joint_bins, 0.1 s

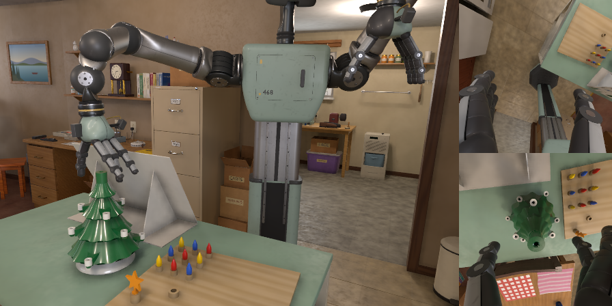R joints 120 58 -133 81 -74 21 44, 544 -484 246, 0 6 -100, 40 91 6, 124, tips 0 -71 146, 23 101 130, 0 70 147, -23 101 131. L joints 151 24 -133 97 -74 52 -121, 511 194 501, 0 0 -100, 0 -100 0, 126, tips 0 76 145, 23 -74 147, 0 -74 147, -23 -74 147. Torso joints 876. Base. Camera 1304 -83 471, -98 -9 -20, -9 100 2

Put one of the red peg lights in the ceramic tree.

132 128 131 132 123 127 133 216 128 131 128 128 128 128 128 125 128 128 128 128 128 128 128 128 128 128 128 255 128 128 128 128 128 128 128 128 128 128 128 128 128 128 128 128
